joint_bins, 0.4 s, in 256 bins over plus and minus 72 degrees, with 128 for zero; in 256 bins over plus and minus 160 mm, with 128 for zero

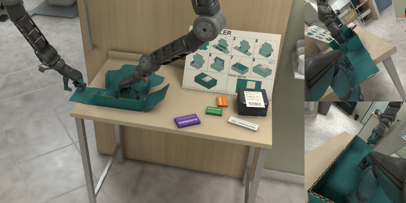R joints 1 23 -84 75 37 -20 -47, 54 10 816, 0 0 -100, -18 98 0, 48, tips 16 3 124, 15 90 124, 6 43 74, -10 41 66. L joints -37 36 -27 70 117 -36 -145, 14 270 811, 1 -11 -99, -18 98 -11, 26, tips 16 -19 107, 16 -75 108, 6 -44 74, -10 -40 66. Torso joints 687. Base. Camera -1166 -656 1807, 74 33 -59, 40 -92 -1

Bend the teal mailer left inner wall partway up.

128 128 128 128 128 128 128 88 128 128 128 128 128 128 128 128 128 128 128 128 136 119 134 106 137 103 110 69 128 128 128 128 128 128 128 128 128 128 128 128 128 128 128 128
